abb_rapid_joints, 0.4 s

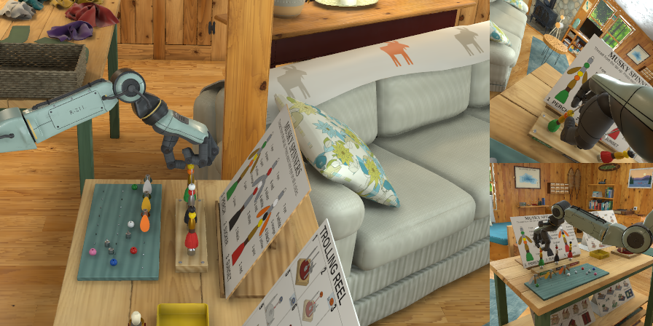R joints 2 33 76 -14 -68 19, 811 -56 1007, 9 -4 -99, 93 -35 10, 13, tips 22 33 129, 24 79 131, 8 52 88, -13 48 78. Torso joints 755. Camera 199 -1578 1865, 39 80 -45, 91 -42 5
MoveAbsJ [2.1,33.0,75.7,-13.9,-68.1,19.1], vmax, fine, tool0;
g_MoveTo 13.3;
Set_thumb [22.4,33.1,128.6];
Set_index [23.7,78.7,131.0];
Set_middle [8.3,52.1,87.7];
Set_ring [-13.1,48.3,78.4];
Set_torso [755.2];

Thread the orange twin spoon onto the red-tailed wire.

MoveAbsJ [2.1,35.1,80.6,-13.3,-74.9,17.4], vmax, fine, tool0;
g_MoveTo 12.9;
Set_thumb [22.2,33.1,128.6];
Set_index [23.7,78.8,131.0];
Set_middle [8.3,52.2,89.1];
Set_ring [-13.2,48.4,78.6];
